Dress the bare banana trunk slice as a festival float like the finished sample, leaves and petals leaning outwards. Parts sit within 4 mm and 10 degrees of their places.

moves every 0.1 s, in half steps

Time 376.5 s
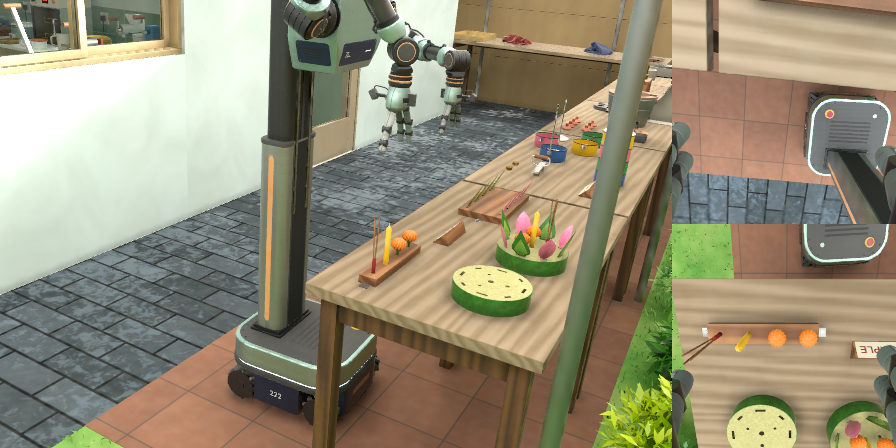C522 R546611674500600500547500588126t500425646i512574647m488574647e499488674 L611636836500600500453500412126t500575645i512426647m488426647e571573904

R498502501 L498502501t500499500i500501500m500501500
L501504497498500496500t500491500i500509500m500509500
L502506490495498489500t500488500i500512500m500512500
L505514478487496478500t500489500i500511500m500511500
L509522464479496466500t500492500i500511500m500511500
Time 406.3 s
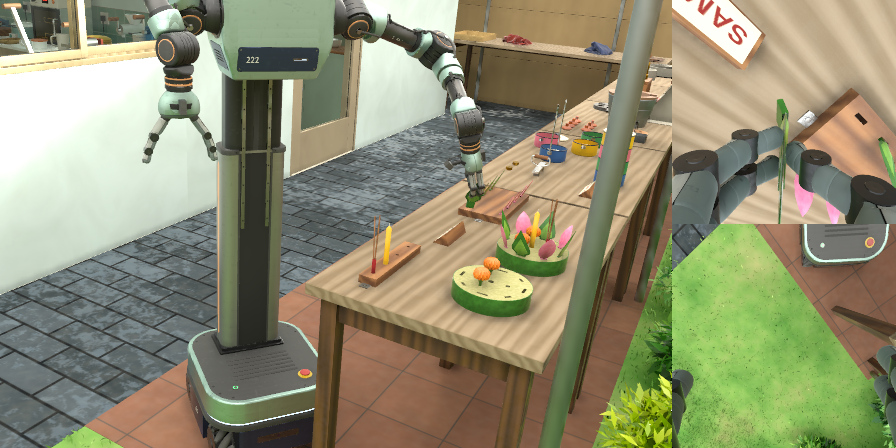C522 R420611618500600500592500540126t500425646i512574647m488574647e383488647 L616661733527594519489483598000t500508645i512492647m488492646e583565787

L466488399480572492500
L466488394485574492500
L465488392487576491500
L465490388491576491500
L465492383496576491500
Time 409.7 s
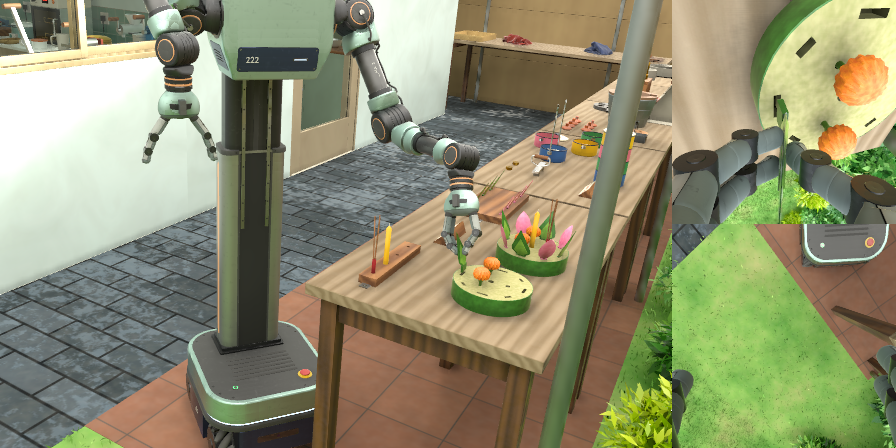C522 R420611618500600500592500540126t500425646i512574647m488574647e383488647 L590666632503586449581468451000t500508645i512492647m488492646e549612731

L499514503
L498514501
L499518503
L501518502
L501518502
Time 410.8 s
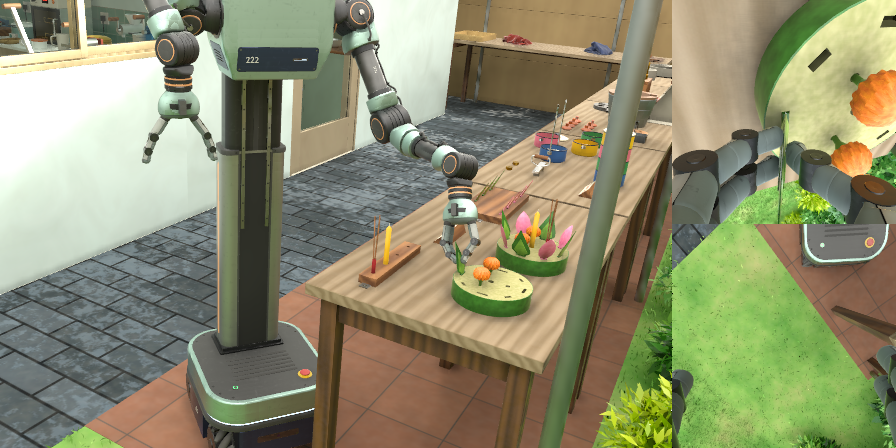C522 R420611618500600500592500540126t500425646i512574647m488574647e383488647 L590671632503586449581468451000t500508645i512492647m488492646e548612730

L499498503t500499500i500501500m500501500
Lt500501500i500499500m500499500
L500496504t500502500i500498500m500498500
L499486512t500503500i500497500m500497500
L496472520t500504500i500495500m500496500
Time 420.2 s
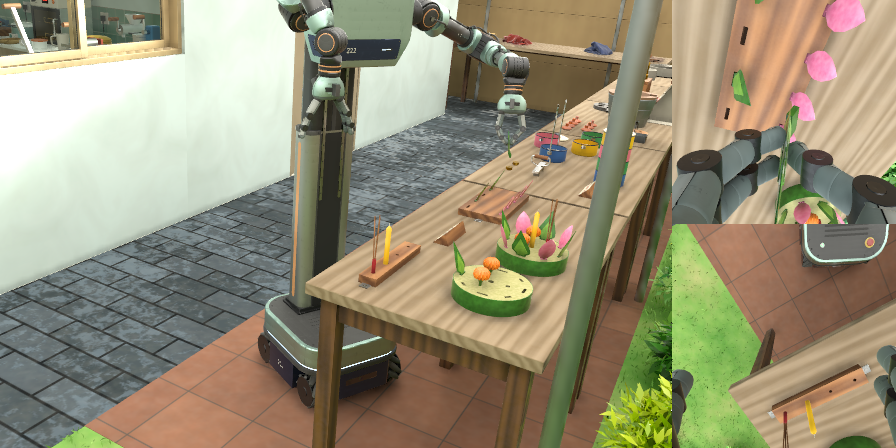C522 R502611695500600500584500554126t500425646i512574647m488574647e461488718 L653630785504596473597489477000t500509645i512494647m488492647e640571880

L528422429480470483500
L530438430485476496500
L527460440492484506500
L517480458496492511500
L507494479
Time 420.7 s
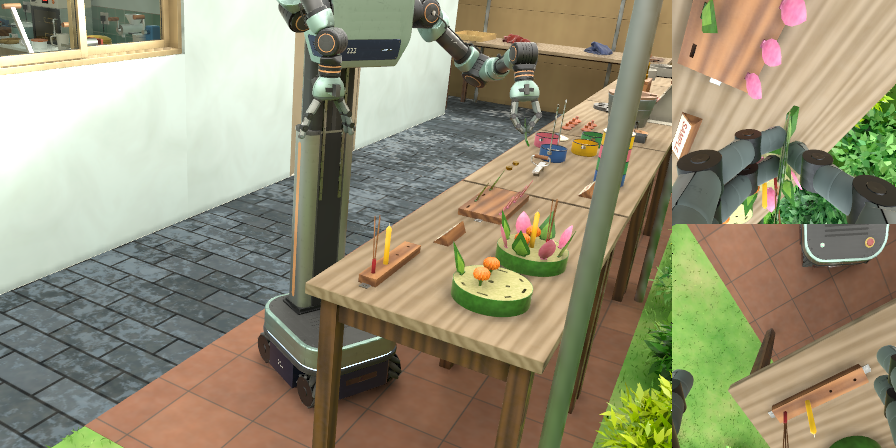C522 R502611695500600500584500554126t500425646i512574647m488574647e461488718 L659618770509594466599489494000t500509645i512494647m488492647e636589864

L500500496499498503500
hold
L498500505500500500500
L499500503
B501499499
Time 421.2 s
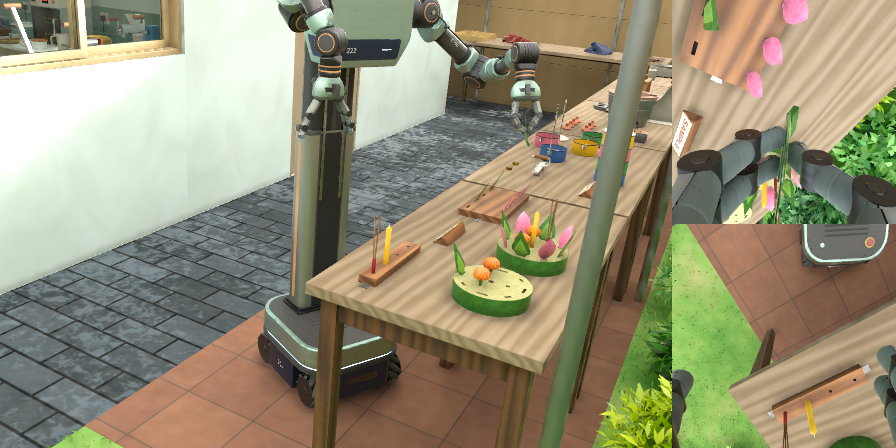C522 R502611695500600500584500554126t500425646i512574647m488574647e461488718 L659618770508594466599489494000t500509645i512494647m488492647e636590862

B507498495
B516496487
B527494478
B536491470
B545489463
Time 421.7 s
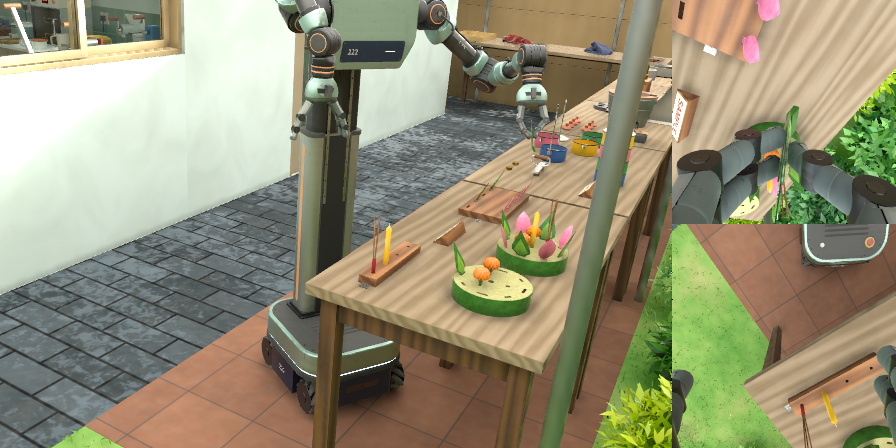C522 R496611685500600500588500547126t500425646i512574647m488574647e458488711 L659618748506594465599489487000t500509645i512494647m488492647e642590845

B551487458
B557485452
B560484449
B563483447
B563483447
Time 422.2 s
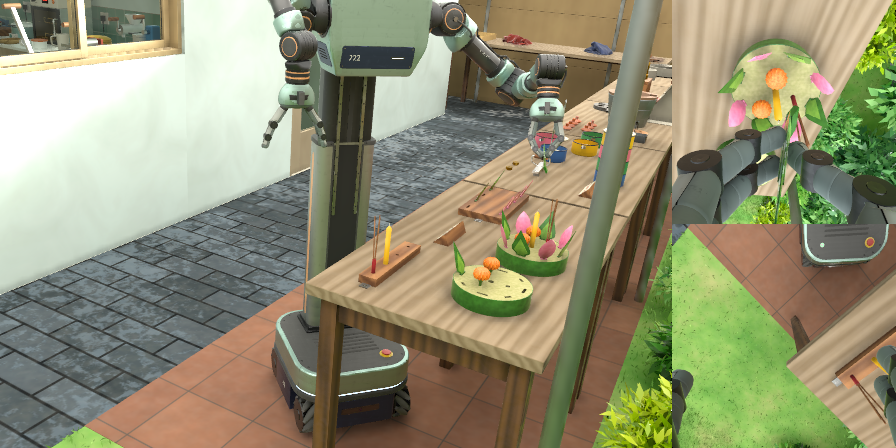C522 R480611659500600500595500531126t500425646i512574647m488574647e448488694 L652618693499594465595489470000t500509645i512494647m488492647e652590794

B561483449
B559484450
B553486454
B547488459
B540490466
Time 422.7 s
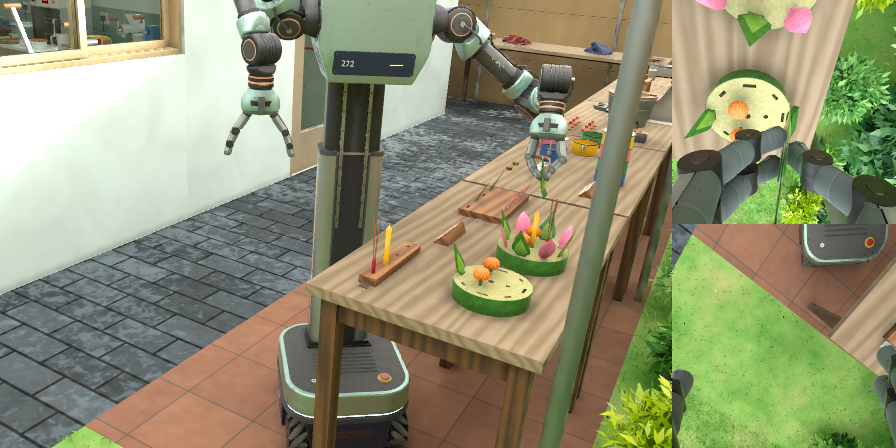C522 R461611639500600500599500515126t500425646i512574647m488574647e434488678 L635618644494594466588489454000t500509645i512494647m488492647e652590741

B532492474
L501500506 B523494481
B512497490
hold
hold
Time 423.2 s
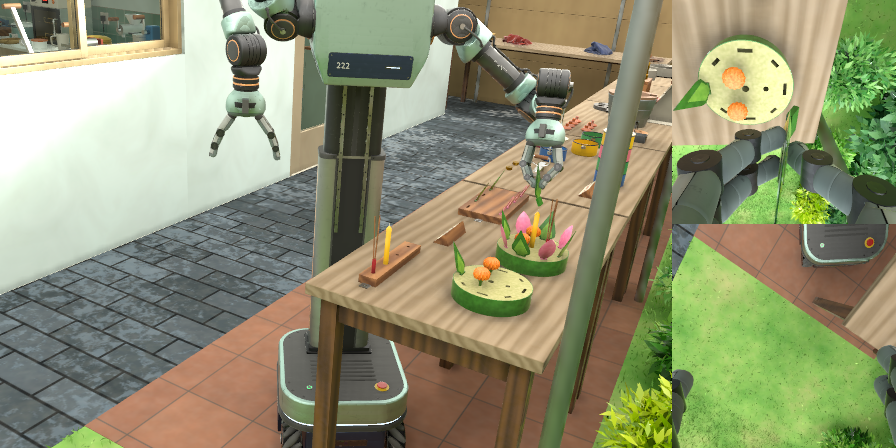C522 R455611634500600500600500510126t500425646i512574647m488574647e429488673 L629618630492594466586489450000t500509645i512494647m488492647e650590723

hold
hold
hold
hold
hold
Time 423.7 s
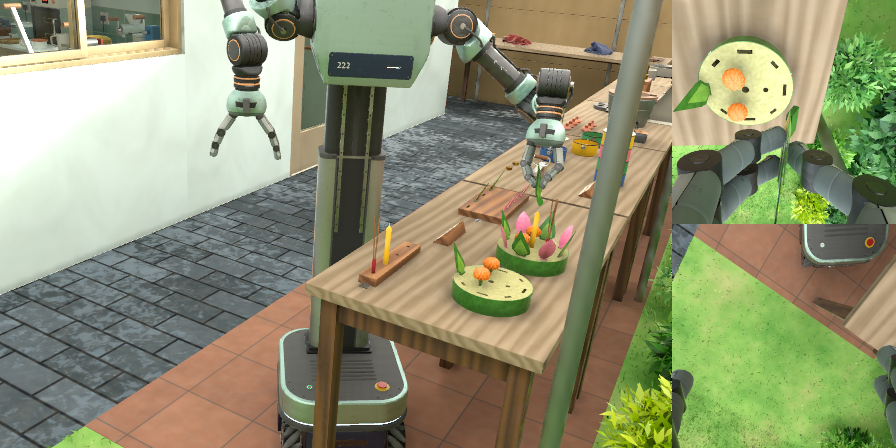C522 R455611634500600500599500510126t500425646i512574647m488574647e429488673 L630618631492594466586489450000t500509645i512494647m488492647e650591724

hold
L499510494497494499500
L497526479496486500500t500494498i500505498m500506497
L496550460495480503500
L495568444496480506500
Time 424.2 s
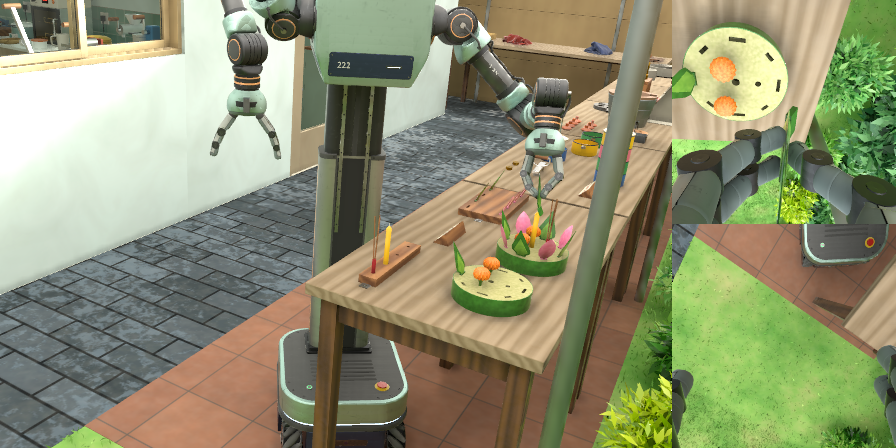C522 R455611634500600500599500510126t500425646i512574647m488574647e429488673 L629625625495593463591489460000t500509646i512494647m488493646e644598721

L496584437506488517500
L499586443517500525500
L500582451523508529500
L502570463524514526500
L502562472523516524500
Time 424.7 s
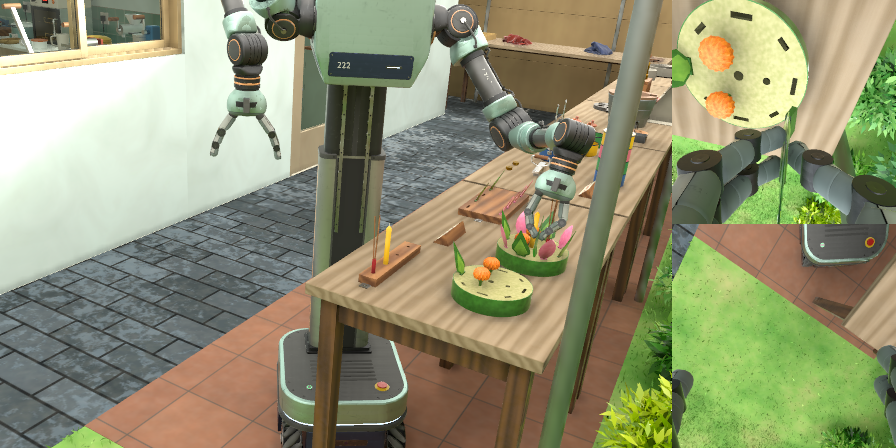C522 R455611634500600500599500510126t500425646i512574647m488574647e429488673 L629645612473594480589517457000t500509646i512494647m488493646e628604702

L501562479522514523500
L501562484518512518500
L499558489513510514500
L498548496509506509500
L500532500
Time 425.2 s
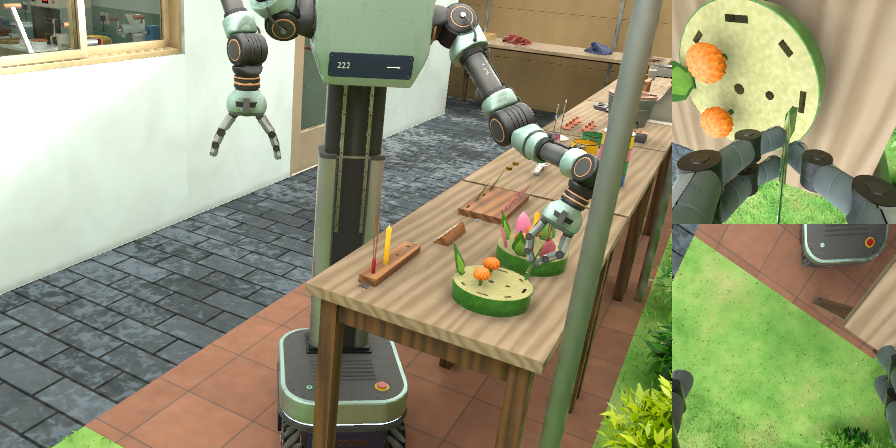C522 R455611634500600500599500510126t500425646i512574647m488574647e429488673 L628659609458591495581535452000t500509646i512494647m488493646e623597685

L501516502m500504498
hold
hold
hold
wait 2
L502500504
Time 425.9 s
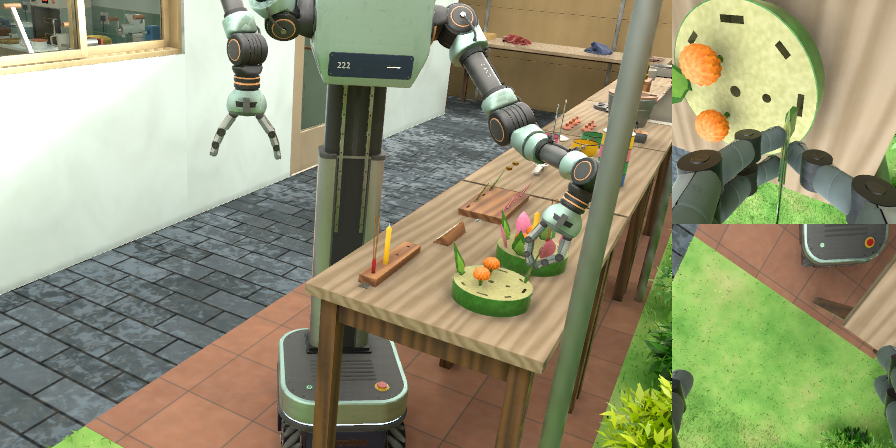C522 R455611634500600500599500510126t500425646i512574647m488574647e429488673 L628660608459591495581534452000t500509646i512494647m488492646e623597684

hold
hold
hold
L502510499504498503500
L501518497505496506500
L499524498505496506500
